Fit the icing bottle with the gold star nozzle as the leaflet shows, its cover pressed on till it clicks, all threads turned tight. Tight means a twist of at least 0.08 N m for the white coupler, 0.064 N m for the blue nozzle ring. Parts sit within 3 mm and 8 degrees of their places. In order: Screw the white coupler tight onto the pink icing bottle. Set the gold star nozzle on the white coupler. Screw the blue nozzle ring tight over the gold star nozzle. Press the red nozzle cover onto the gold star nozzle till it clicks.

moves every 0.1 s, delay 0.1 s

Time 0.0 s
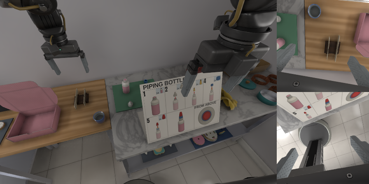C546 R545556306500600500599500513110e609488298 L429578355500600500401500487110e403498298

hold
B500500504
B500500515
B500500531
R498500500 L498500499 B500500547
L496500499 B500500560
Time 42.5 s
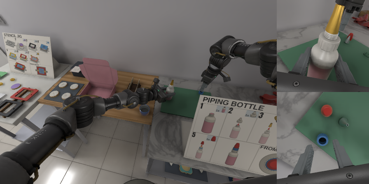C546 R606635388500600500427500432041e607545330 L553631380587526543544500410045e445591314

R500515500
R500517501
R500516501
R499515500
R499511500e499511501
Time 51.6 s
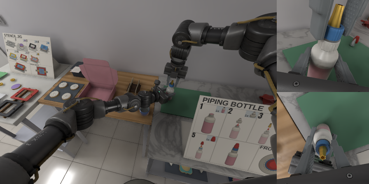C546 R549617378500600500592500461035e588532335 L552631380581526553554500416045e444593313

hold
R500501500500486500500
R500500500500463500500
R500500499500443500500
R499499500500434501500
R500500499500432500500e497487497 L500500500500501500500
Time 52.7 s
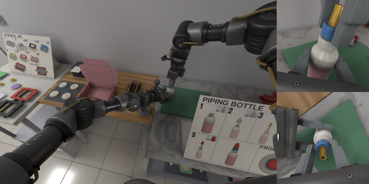C546 R549617378500600500545500590035e586525334 L552631380582525551552500415045e444593313

R500499500500432500500 L500500500500503500500
R500500500500433500500e502502500 L501500500500503500500
R500500501500433500500e501501500 L501500500500503500500
R500500500500432500500 L501500499500503500500
R501500500500432500500e501501500 L501500499500503500500
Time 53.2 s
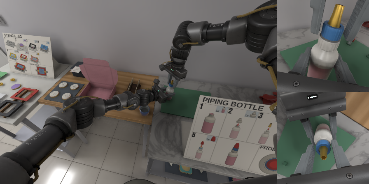C546 R548617378500600500431500572035e586525334 L552631380585526546548500412045e445592314

R500500500500432500500 L501500499500503500500
R500500500500433500500e501504501 L501500499500503500500
R500499500500433500500 L501500499500503500500
R500500499500432500500e502501500 L500500499500503500500
R501500500500433500500e501501500 L500500499500503500500
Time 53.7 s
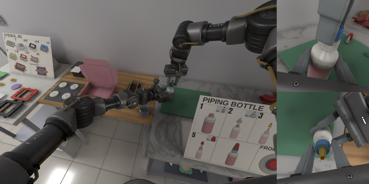C546 R549617378500600500405500470035e586524333 L553631380587525542543500410045e445591314

R500500500500433500500 L500500499500503500500
R500500500500432500500e500500500
R499499500500432500500 L500500500500502500500
R500500499500432500500e502502500 L500500500500502500500
R500499500500433500500e502502500 L500500500500502500500
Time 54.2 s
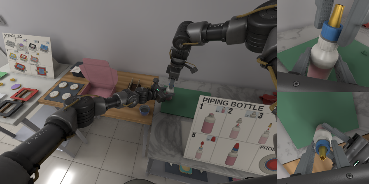C546 R549617378500600500485500401035e585524333 L553631380589525538540500408045e446591314

R501501500500432500500
R500500501500440500500 L500500500500501500500
R500500500500454500500
R499499499499465500500
R500500500500470500500
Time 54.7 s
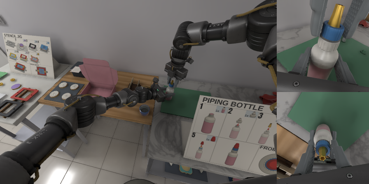C546 R549617378500600500571500430035e585522333 L553631380590525536538500407045e446590314

R499500500500472500489e487482496
R500500500500480500500e485479495
hold
R500499500
hold
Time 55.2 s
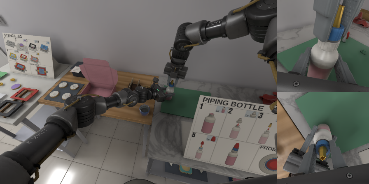C546 R549617378500600500590500457027e581516332 L553631380590525536538500407045e446590314

R501499499500500500496
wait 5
R500498500
hold
hold
R500498499500522500500e507508502
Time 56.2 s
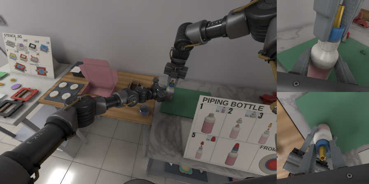C546 R549617378500600500590500457027e581516332 L553631380590525536538500407045e446590314

R500498499500544500500
R500498499500557500500e515522505
R500499500500559500500
R500499500500559500500
R500498499500559500500 L500500500500499500500
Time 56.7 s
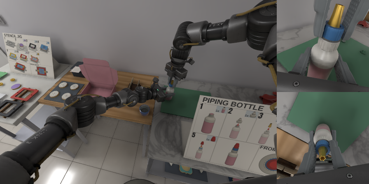C546 R548617378500600500538500407027e586525333 L553631380590525537538500407045e446590314

R500498499500559500500
R500498499500559500500e504507501
R500499500500559500500
R500499500500559500500
R500499499500559500500e501502500
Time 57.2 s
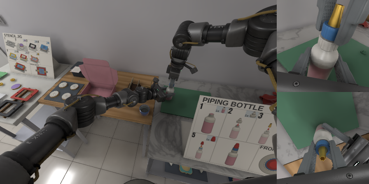C546 R549617378500600500445500417027e588530334 L553631380589525537538500408045e446590314

R500499499500559500500
R500498499500559500500e500499500 L500500500500499500500
R499498499500559500500e499498500 L499500500
R500498500500559500500
R500498499500559500500e500497499
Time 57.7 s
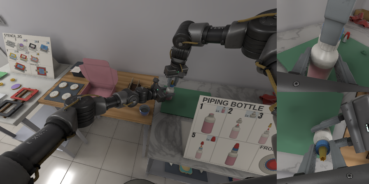C546 R549618378500600500400500499027e588530334 L553631380589525538539500408045e446591314

R500498500500559500500
R500498499500559500500e499496499
R500498499500558500500e499498500 L500500500499499500500
R500498499500559500500e499495499
R500498499500559500500e499499500
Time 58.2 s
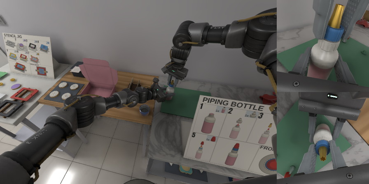C546 R549617378500600500435500576027e588529334 L553631380589525538539500408045e446591314

R500499500500560500500
R500499500500559500500e500500500
R500499500500559500500e499498500
R500498499500559500500e499495499 L500500500500499500500
R499498499500559500500e500500500 L499500499
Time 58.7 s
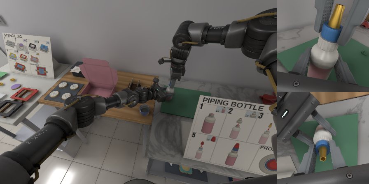C546 R549618378500600500536500593027e588530334 L553631380589525538540500408045e446591314

R499498499500559500500e500497499
R500499500500559500500
R500499500500559500500e499499500
R500499500500558500500
R500498500500552500500e501501500
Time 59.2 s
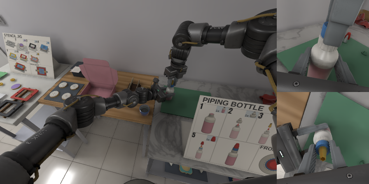C546 R549618378500600500597500524027e588530334 L553631380588525539541500409045e445591314

R500498499500545500500
R500498499500534500500 L500500500
R500499499500526500500 L500501500500499501500
R500499500500515500500
hold
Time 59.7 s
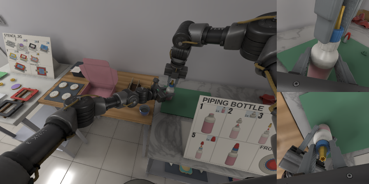C546 R549618378500600500593500463027e589532335 L553631380588526539541500409045e445591314

hold
R500498499
hold
R500498499500500500511 L500500500500500500518
hold
hold
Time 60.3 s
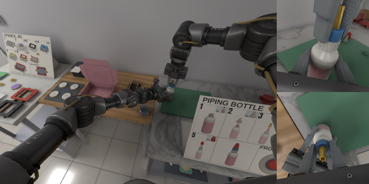C546 R549618378500600500592500461028e589532335 L553631380588526540541500409047e445591314

hold
hold
hold
R500494500500499500500 L493498496
R500481500500498500500e498485497 L480496491
R500465500500493500500e497469492 L464493485
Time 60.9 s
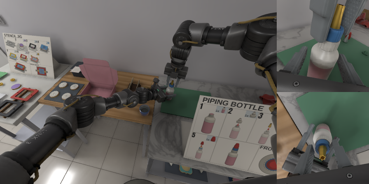C546 R549616378500600500592500462038e589530334 L551631379588526540541500409063e441591314

R502451499500487500500e495457488 L451489479
R515452498500480500500e504460485 L445485475
R535465496500474500500 L444480474
R553490495500470500500 L449478476
R561513495500468500500 L455479479
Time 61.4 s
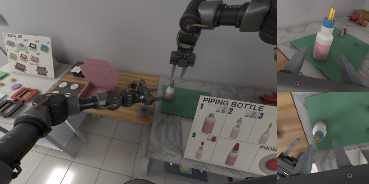C546 R557598377500600500599500490038e596516328 L529625369588526540542500409063e412586313

R562528496500467500500 L463482483e457484491
R559532496500465499500 L470486487e467486492
R558532495500465499500 L479491491
R558532495500466499500e533521488
R559534495500467500500e534528488
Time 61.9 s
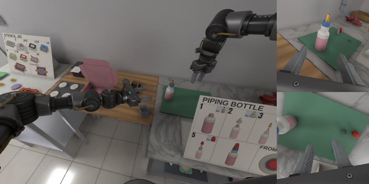C546 R585610375500600500590500544038e613523321 L513618362588526540541500409063e396581309

R559536495500469500500e532531488
R553536495500473500500e526530490
R544536496500477499500e520531493 L499499500
R529533497500484500500e513527496
R517530499501491500500e507522499
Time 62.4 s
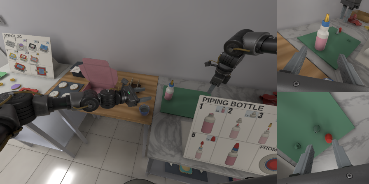C546 R610627373500600500561501579038e624537317 L513617362588526540541500409063e396581309

R508522500e504517500 L500500500
R503511500
hold
hold
hold
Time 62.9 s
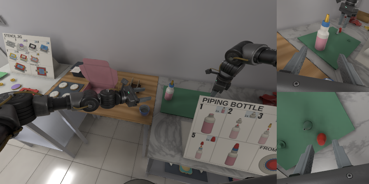C546 R613635373499600500558500582038e625542317 L513618362588526540541500409063e396581309

hold
hold
R500501500
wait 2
R500500501
hold
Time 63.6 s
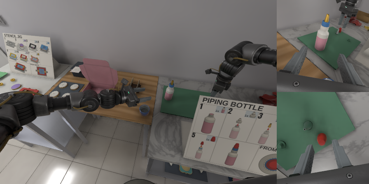C546 R613635373500600500558500582038e625542317 L513618362588526540541500409063e396581309

hold
R499504500
R498509500
R498514500
R498517500
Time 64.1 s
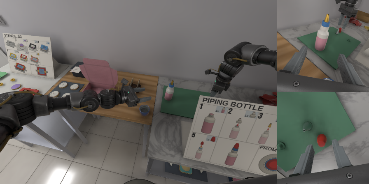C546 R613637373500600500558500582038e625544318 L513618362588526540541500409063e396581309

R499517500e499515502
R500515500e500515501
R500511500500500500500
R500508499
hold
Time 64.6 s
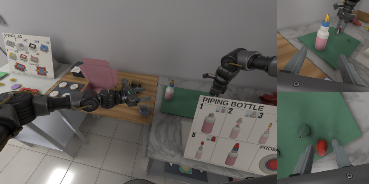C546 R613644373500600500558500582038e624549319 L513617362588526540541500409063e396581309

hold
R500500500
R500500500500500500482
hold
hold
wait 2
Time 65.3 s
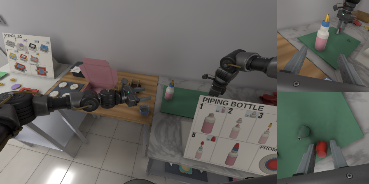C546 R613645373500600500558500582023e624549319 L513617362588526540541500409063e396581309

hold
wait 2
R500487500
R498473500
R492457501
R483450501
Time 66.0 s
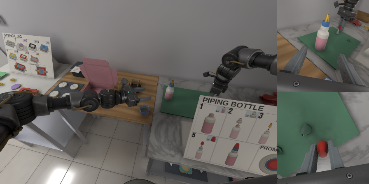C546 R612637373500600500558500582022e625544318 L513617362588526540541500409063e396581309

R469449503
R456455503e481467509
R445465504e473470514
R439472505e466471517
R437476505e463477518
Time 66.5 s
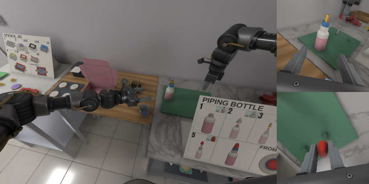C546 R591617375500600500558500582022e616531322 L513617362588526540541500409063e396581309

R437477505e461478517
R436478504e458481517
R437479505e455480515
R442480505e456482513
R449484504
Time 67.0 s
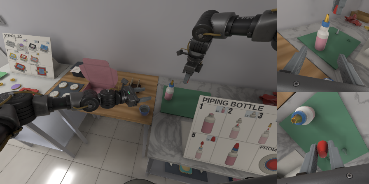C546 R561607377500600500558500582022e596521329 L513617362588526540541500409063e396581309

R460490502
R471496502
R484499501
hold
R499500500
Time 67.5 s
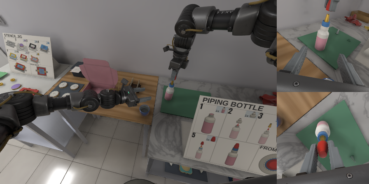C546 R548604378500600500558500582022e587520332 L513618362588526540541500409063e396581309

hold
hold
R501504500
R501508500
R501513500
R500516500
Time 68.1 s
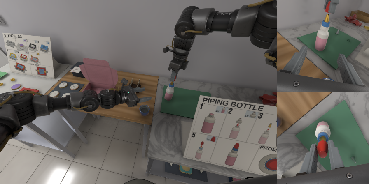C546 R549606378500600500558500582022e587521332 L513618362588526540541500409063e396581309

R500516499
R500514499
R500511500
R500508500
hold
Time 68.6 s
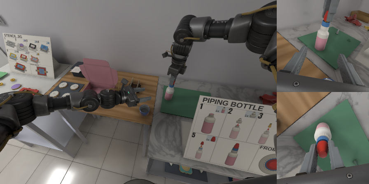C546 R549613378500600500558500582023e587526333 L513618362588526540541500409063e396581309

hold
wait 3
R500501500500500500509
R500500500
hold
hold
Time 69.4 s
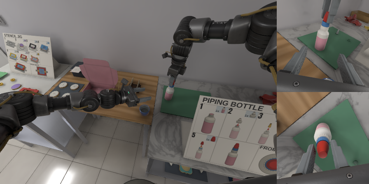C546 R549613378500600500558500582032e588526333 L513618362588526540541500409063e396581309

R500495500
R500487500
R500480500
R500478499
R500481499e496486496
R500487500
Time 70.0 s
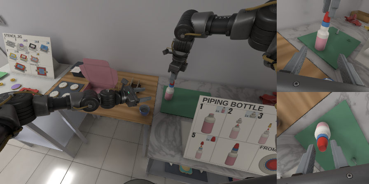C546 R549607378500600500558500582032e588522332 L513618362588526540541500409063e396581309

R500493500
R500497500
hold
hold
R500500500500500500468
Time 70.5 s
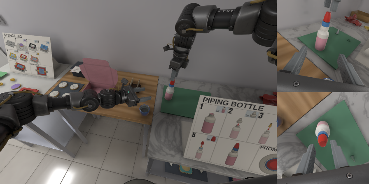C546 R549603378500600500558500582032e587519331 L513617362588526540541500409063e396581309

hold
hold
hold
hold
hold
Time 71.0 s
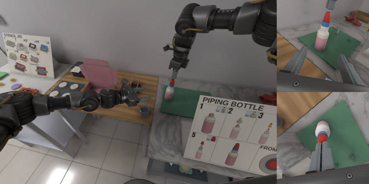C546 R549603378500600500558500582000e587519331 L513617362588526540541500409063e396581309

R500502499
R500507499
R500511500
R500510500
R500508500
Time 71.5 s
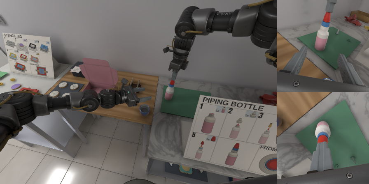C546 R549606378500600500558500582000e587521332 L513617362588526540541500409063e396581310

R500509500
R500511500
R500513501
R500514501
hold
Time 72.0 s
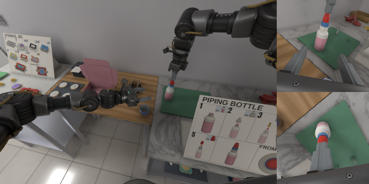C546 R549606379500600501558499582000e587521333 L513617362588526540541500409063e396581310

hold
R500507500
R500499500
R500490500
R500479498499500500540
R497468488500500500540e499473490
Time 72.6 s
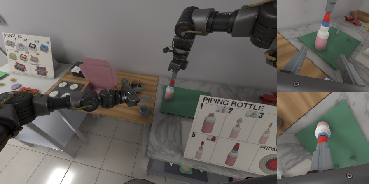C546 R549604377500600500558500582000e587519331 L513617362588526540541500409063e396581309

R493464477500500500540e503466485
R490470468500500500540
R490478465500500500538e510477485
R492486470e507480486
R494489477e504484489
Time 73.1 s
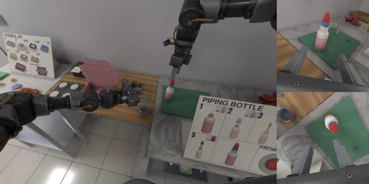C546 R545591366500600500558500582058e590506324 L513617362588526540541500409063e396581310

R496494486
R498497494
hold
hold
hold
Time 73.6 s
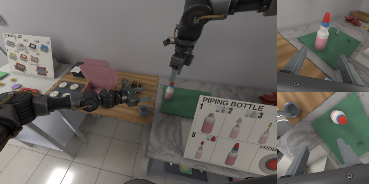C546 R544589361500600500558500582060e591504323 L513617362588526540541500409063e396581309

hold
hold
hold
hold
hold
